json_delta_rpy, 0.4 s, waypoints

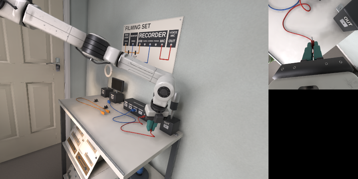R 805 -409 72, 16 26 -95, 85 -53 0, 10. Base. Camera 354 -712 383, 69 68 -25, 72 -69 12

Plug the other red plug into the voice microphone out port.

{"arm": {"position": {"x": 14.4, "y": -2.6, "z": -1.6}, "rotation": {"roll": 2.3, "pitch": -1.8, "yaw": -17.6}, "grip": 0.00}}
